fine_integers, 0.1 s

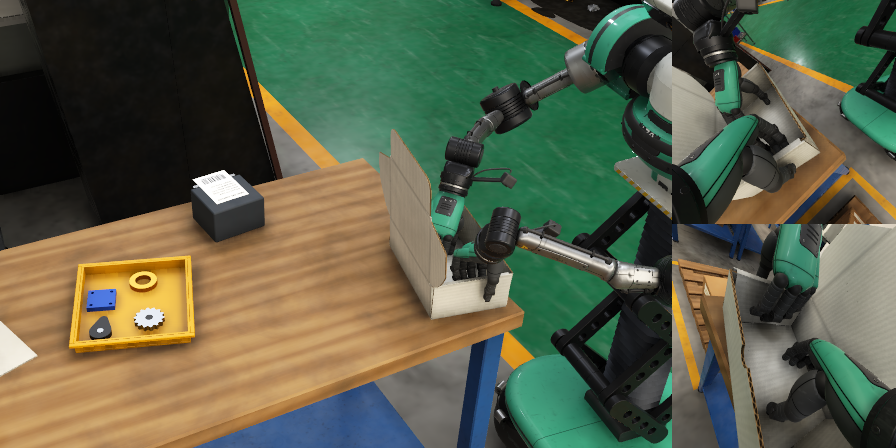R 523 -36 867, 0 -1 -100, 72 70 0, 71, tips 14 8 125, 21 95 125, 4 93 125, -13 96 122, -28 97 106. L 509 102 891, -3 10 -99, 12 99 9, 19, tips 16 -30 123, 20 -63 124, 4 -64 124, -13 -62 121, -28 -64 109. Base. Camera 1253 1246 1973, -29 -76 -57, -94 34 2
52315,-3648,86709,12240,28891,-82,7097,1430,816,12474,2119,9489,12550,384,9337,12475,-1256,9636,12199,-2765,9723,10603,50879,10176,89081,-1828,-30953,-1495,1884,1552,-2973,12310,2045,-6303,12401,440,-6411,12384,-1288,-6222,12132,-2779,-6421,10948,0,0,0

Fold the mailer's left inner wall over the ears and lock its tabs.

52077,-4009,84795,12263,29002,-167,8079,1487,-22,12514,2115,9464,12562,397,9552,12544,-1253,9654,12197,-2755,9740,10614,50947,10341,88051,-1835,-30815,-1288,286,1952,-6473,10710,2041,-4606,11790,437,-5714,12084,-1188,-5724,12033,-2769,-6490,10950,-1,-1,0
